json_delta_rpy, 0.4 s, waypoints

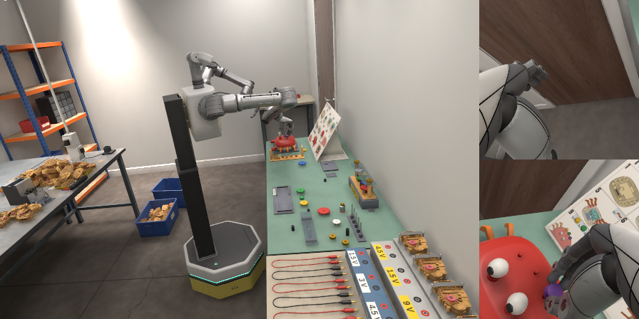R 601 86 110, 0 0 -100, 99 16 0, 15, tips 16 32 133, 25 63 135, 6 64 135, -11 47 60. L 556 438 173, 0 0 -100, -98 -18 0, 104, tips 6 38 115, 25 -142 112, 7 -143 113, -11 -143 109. Base. Camera -164 -1786 807, 20 90 -38, 95 -27 -15

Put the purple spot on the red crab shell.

{"right": {"position": {"x": -0.9, "y": 1.2, "z": -6.8}, "rotation": {"roll": -0.3, "pitch": -0.3, "yaw": -0.5}, "grip": 0.01, "thumb": {"thumb_x": 0.5, "thumb_y": 19.1, "thumb_z": -6.7}, "index": {"index_x": -2.0, "index_y": -9.6, "index_z": -3.9}, "middle": {"middle_x": 0.6, "middle_y": -9.6, "middle_z": -4.5}, "ring": {"ring_x": 0.0, "ring_y": 0.1, "ring_z": 0.0}}, "left": {"position": {"x": 0.7, "y": 0.0, "z": -0.5}, "rotation": {"roll": 0.0, "pitch": -0.1, "yaw": 0.2}, "thumb": {"thumb_x": 0.4, "thumb_y": 1.2, "thumb_z": -1.3}, "index": {"index_x": 0.0, "index_y": -0.1, "index_z": -0.1}, "middle": {"middle_x": 0.0, "middle_y": -0.1, "middle_z": -0.1}, "ring": {"ring_x": 0.0, "ring_y": 0.2, "ring_z": 0.2}}, "base": {"forward": 0.0, "left": 0.8, "turn_left": 0.0}}
